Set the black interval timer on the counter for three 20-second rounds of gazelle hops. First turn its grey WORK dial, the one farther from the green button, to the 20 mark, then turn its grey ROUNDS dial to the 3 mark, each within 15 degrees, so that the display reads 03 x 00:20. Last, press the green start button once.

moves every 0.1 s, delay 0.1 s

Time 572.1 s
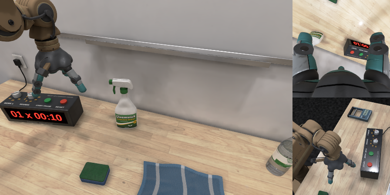C536 R428578370500600500406500534133t500420620i570540620m430540620e383485281

hold
R497500502500501500500t500504500i497498500m503498500
R491502505500504500500t500507500i494496500m506496500
R483504509500506500500t500510500i492495500m508495500
R476505514500507500500t500511499i491495499m509495499
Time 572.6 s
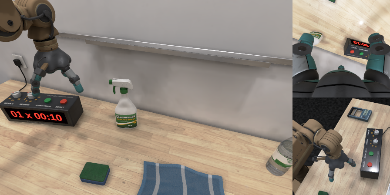C536 R425579371500600500407500538129t500425620i565537620m435537620e382485282

R468507519500507500500t500511499i491495499m509495499
R461510523500507500500t500511499i491495499m509495499
R457511525500507500500t500511500i491495500m509495500
R457512525500507501500t500511500i490494500m510494500
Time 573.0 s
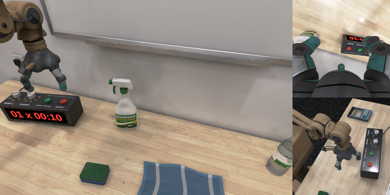C536 R410583380501600500412501548104t500438619i554531619m446531619e379486287

R457512525500507501500t500511500i490494500m510494500
R457512525501507500500t500512500i490494500m510494500
R457513525501506500500t500512500i490494500m510494500
R458513524500506501500t500512500i490494500m510494500
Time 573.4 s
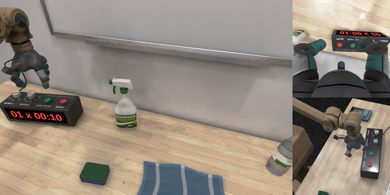C536 R391588392501600500418501557078t500452619i543525620m457525620e375490295

R458514524500507501500t500511500i490494500m510494500
R458515525500507500500t500505500i491495500m509495500
R458515525500507500500t500505500i495497500m505497500
R458516524501507500500t500501500i499499500m501499500
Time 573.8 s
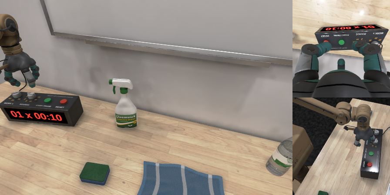C536 R373595403501600499424501565055t500463619i533519620m467519620e369497304

R459517524501507501500t500505499i495497498m505497498
R460518524500507501500t500501500i498499500m502499500
R460520524500507500500t500503499i496498498m504498498
R460521523501507500500t500505498i493496497m507496497
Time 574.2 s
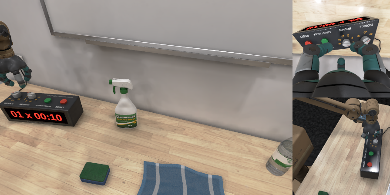C536 R355603414500600499432501573048t500466619i530517619m470517619e362507314

R463521521501507501500t500499501i500500501m500500501
R468520518500507501500
R475517514500507500500
R481513511501507500500
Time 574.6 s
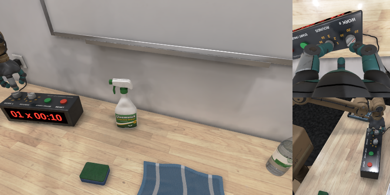C536 R339612423500600499440501580046t500466620i529517619m471517619e354519323

R488508506501505500500
R495504502
R500501501500501501500
hold
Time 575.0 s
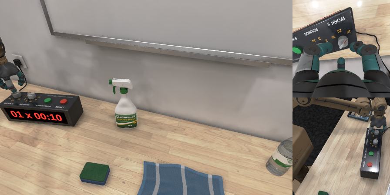C536 R335616425500600500445500584048t500465620i529517620m471517620e351525326

R501499499500500500500
hold
hold
hold
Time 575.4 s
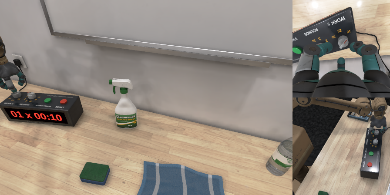C536 R335616425500600500445500584048t500465620i530517620m470517620e352525326

R498503500
R496507499
R496513499
R497517499
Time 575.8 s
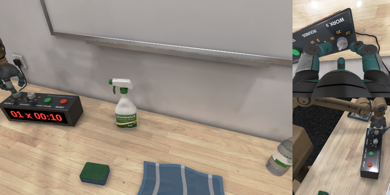C536 R334618425500600500445500584048t500465620i530517620m470517620e351526326

R499516500500499500500
R500512500t500503500i498499500m502499500
R500507499t500506500i495497500m505497500
R500504499t500509500i492495500m508495500
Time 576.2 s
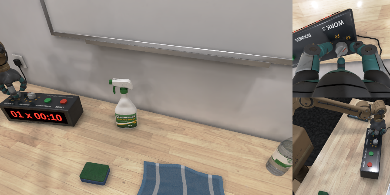C536 R333624425500600500445500583046t500466620i529517620m471517620e351529328

Rt500511500i490494500m510494500
R500500500t500506499i494497499m506497499
Rt500506499i494496499m506496499
Rt500504497i494497496m505497496
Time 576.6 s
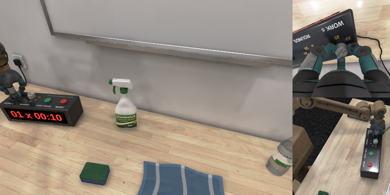C536 R333625425500600500445500583029t500476620i522513621m479512621e351530328

Rt500508495i488493492m511494492
Rt500512492i483490487m516491488
R500499499500498500500
R500498499500490500500t500512493
R500498499500480500500t500510494i486492490m512493491
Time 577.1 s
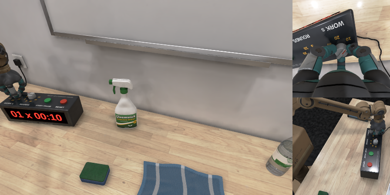C536 R333626425500600500442500582026t500477619i521512620m480511619e350530328

R500498499500467500500t500511493i485491488m514492489
R501498499500457500500
R501498499500456500500t500508495i489493492m510494493
R501498499500461500500t500506497i491495494m507496495
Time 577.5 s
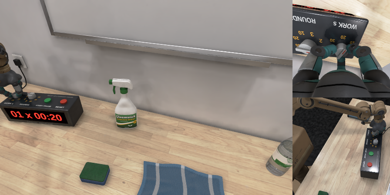C536 R333626425500600500409500541026t500477619i521512620m480511619e351530328

R501498499500473500500t500502499i497498498m503498498
R501498499500485500500t500499500i499500500m501500500
R501498499500493500500i500500499m500500499
Ri500500499m499500500
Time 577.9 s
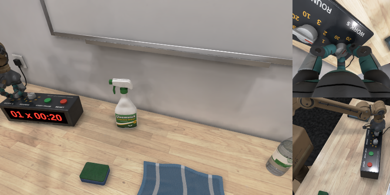C536 R333625425500600500400500507029t500475619i522513620m479512620e350530328

R501499499t500499499i500500499
Rt500497500i502501500m498501500
Rt500493500i506503499m494504499
R501497500t500491500i509505499m490506499
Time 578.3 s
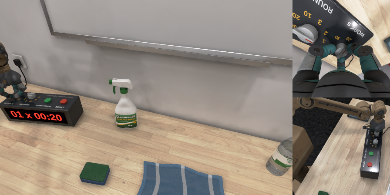C536 R333625425500600500400500506033t500473619i524514620m478513620e351530328

R500494500t500493500m492505500
R500489499500505500500i504502501m495503501
R500484499500510500500i501501501
R506483499501514500500
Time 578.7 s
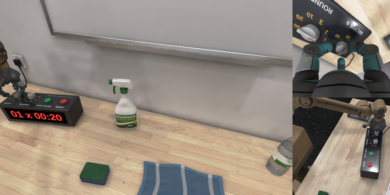C536 R333622425500600499401500512049t500465619i531518619m470517619e351529327

R513486498501516500500
R519492498500517500500
R522497497499517500500
R522499497500517500500
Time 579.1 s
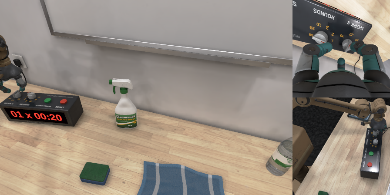C536 R340617424500600500406500535050t500465619i531518620m469518620e353524326

R522499497500517500500
R521499497500517500500
R520500498500517500500
R517500498500517500500
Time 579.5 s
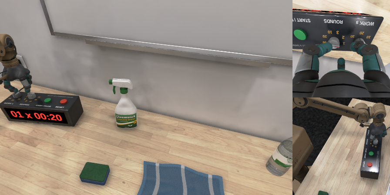C536 R349617423500600500419500559050t500465619i531518620m469518620e357522325

R513500498500517500500
R508499499500512500500
R503499500500506500500
hold
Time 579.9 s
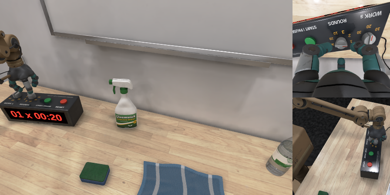C536 R354617423500600500433500574050t500465619i531518620m469518620e360521325

R500500499
hold
hold
R499503500
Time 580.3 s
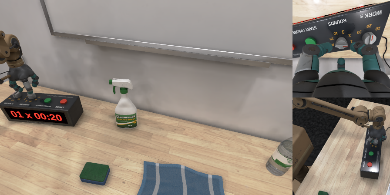C536 R354617423500600500434500575050t500465619i531518620m469518620e360521325

R499507500500499500500
R500511500
R500514500500499500500
R500514500500498500500
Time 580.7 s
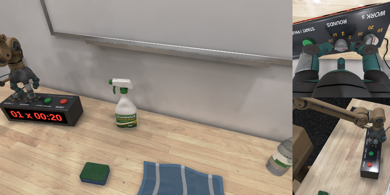C536 R354621423500600500433500574050t500465619i531518620m469518620e360523326

R500511500t500501501i498499500m502499500
R500506499500499500500t500504501i495497500m505497500
R500503499t500508500i492495500m508496500
Rt500510500i490494500m509495500
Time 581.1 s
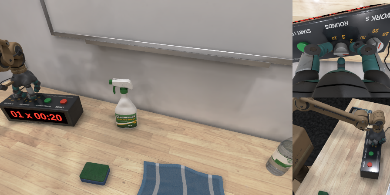C536 R354625423500600500431500573047t500466620i529517620m471517620e360525327

Rt500509500i494497500m508496500
Ri494497499
Rt500502499i498499499m505497500
Rt500506496i492495495m507496495
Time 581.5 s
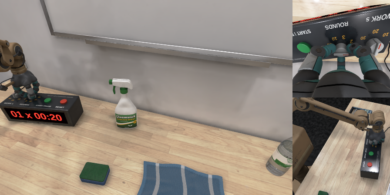C536 R354625423500600500431500573029t500475621i522513621m479512621e360525327

Rt500509494i487493491m511494491
R500500500500498500500
R500499500500491500500t500510494i486492491m512493491
R500498500500482500500t500511494i485491490m514492490
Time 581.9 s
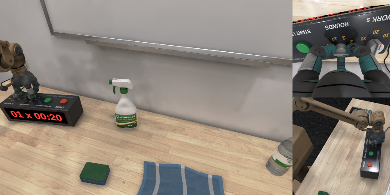C536 R354626423500600500429500571027t500476619i520512619m480512619e360526327

R500498500500471500500t500512493i484491488m515491488
R500498500500462500500
R500498500500458500500
R500498501501457500500
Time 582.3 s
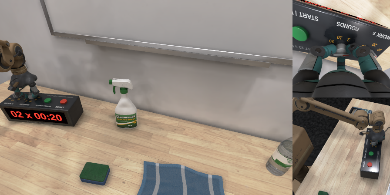C536 R354626422500600499405500531026t500476619i520511619m480512619e360526327

R500498501501457500500
R500498500500457500500
R500499500500460500500
R500498501501465500500t500509495i488493492m512493492
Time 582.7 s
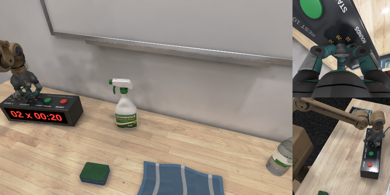C536 R354626422500600499405500469026t500476619i520511619m480512619e360526327

R500498501501476500500t500503499i496497498m504497498
R500499500500487500500t500499500i500500499m499500500
R500499500500494500500i500500499
R500499501t500499499i500500499m500500499
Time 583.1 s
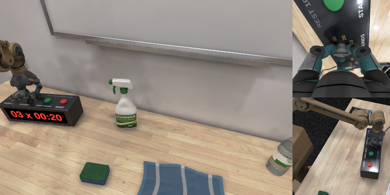C536 R354625422500600499419500442029t500475620i521512620m478512620e360526327

Ri500500499m500500499
Rt500497500i502501500m498501500
Rt500493500i506504500m493504500
R500497500t500489500i510506499m492505500
R500493499t500493500i508504499
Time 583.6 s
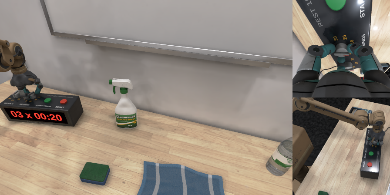C536 R354625423500600500419500441035t500471619i524514620m477514619e360526327

R501487499500503500500t500497500i504502500
R503480498500509500500
R510482496500514500500
R520490493500517500500
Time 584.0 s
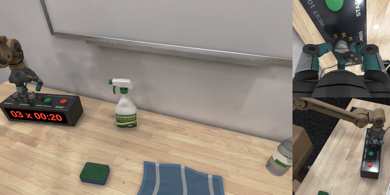C536 R354620422500600500416500446049t500465619i530518619m470517619e360523325

R526497492500518500500
R528500491500518500500
R527501491500518500500
R527501491500518500500
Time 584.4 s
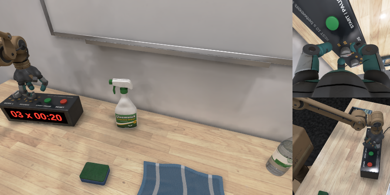C536 R364618419500600500405500470049t500465619i530518619m470517619e365518323

R524501492500518500500
R519500493500517500500
R512500495500514499500
R507500497500511499500
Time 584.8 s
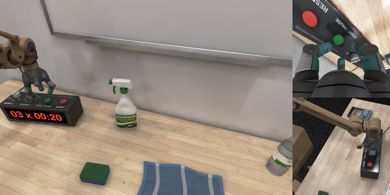C536 R375618416499600500400499497049t500465619i530518619m470517619e369516322

R503500499500506500500
hold
hold
hold
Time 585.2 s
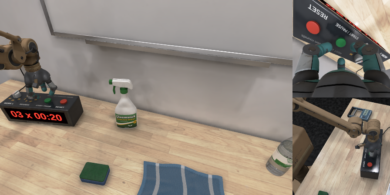C536 R376618415500600500400500507049t500465619i530518619m470517619e370516321

hold
Rt500501501
Rt500505501i499500502m502499501
Rt500520500i499499504m500500505
Rt500533493i497498506m503498507
Rt500535488i499500506m500500506
Ri496498503m504498502
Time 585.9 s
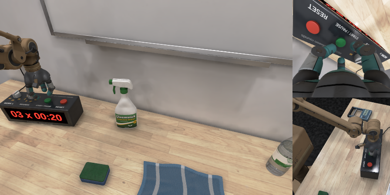C536 R376618415500600500400500507039t500481620i530518623m469518624e370516321

Rt500512492
Ri497498499
Rt500500499i497498497m502499498
Rt500496503i498499490m502499490
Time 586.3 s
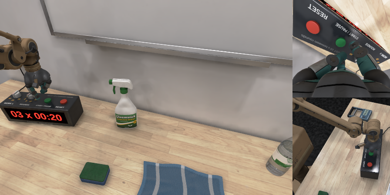C536 R376618415500600500400500507025t500505609i528516627m472516626e370516321

Rt500493506i501501478m499501478
Ri504502474m496503473
Ri507504481m494503481
Rt500498502m494503491
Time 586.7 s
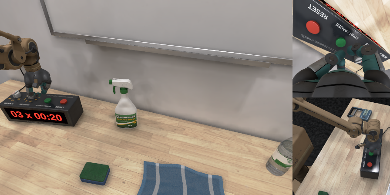C536 R376618415500600500400500507017t500499614i524514608m476514608e370516321

hold
Ri503502498m497502498
R500501499i502501498m498501498
R500505499m499501498
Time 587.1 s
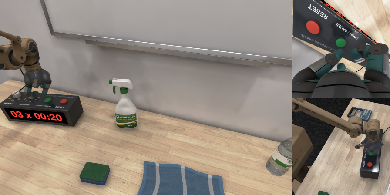C536 R376618415500600500400500507027t500497615i530517598m470517598e370516321

R500510499
R500514500500501500500
R500515500
R500513499
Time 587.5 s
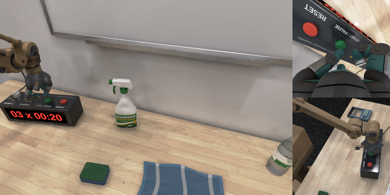C536 R376623415500600500400500508028t500497615i531518596m469518596e370518323

R500510499
R500506500
R500503500
R499502500
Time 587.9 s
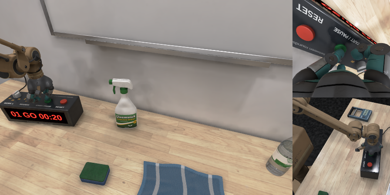C536 R377627415500600500400500508028t500497615i531518596m469518596e370520324

R499502500
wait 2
R499494500t500498501
R499484499
R499470496
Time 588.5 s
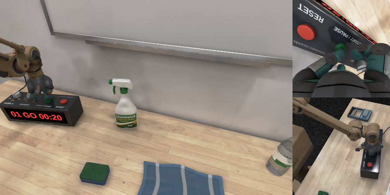C536 R376625415500600500400500508028t500497615i531518596m469518596e370520324

R500459491t500501500
R499456479t500502499
R498458469t500501499
R498467467t500500501
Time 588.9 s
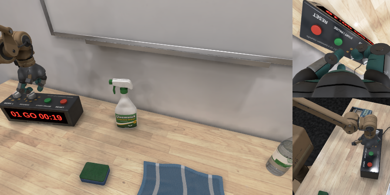C536 R376608409500600500400500508028t500497615i531518596m469518596e370508316

R498477471
R499487481
R500493490
R500497496
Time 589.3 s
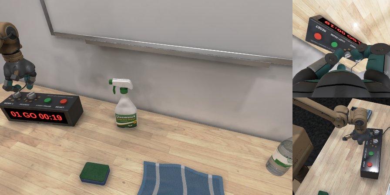C536 R375599398500600501400500508029t500497616i531518596m469518596e369497304

hold
hold
hold
Rt500497502i500500502m499500502
Rt500479510i506504515m494504515
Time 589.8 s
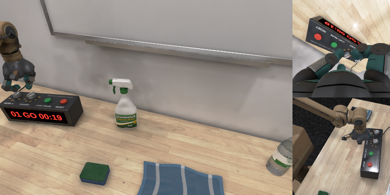C536 R375599397500600500400500508029t500497615i531518596m469518596e369496304

Rt500454512i521512524m478512524
Rt500435504i534520520m466520520
Rt500444497i533519510m468519510
hold
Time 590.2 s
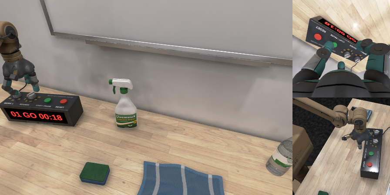C536 R375599397500600500400500508081t500457628i548528619m452528619e369496304

Rt500482493m490506498
hold
Rt500496498
hold
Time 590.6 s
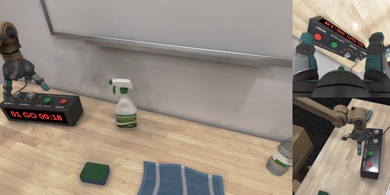C536 R375599397500600500400500508133t500421620i569540620m430540620e369496304

hold
hold
hold
hold
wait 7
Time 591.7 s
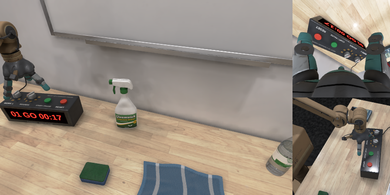C536 R375599397500600500400500508133t500420620i569540620m430540620e369496304

done
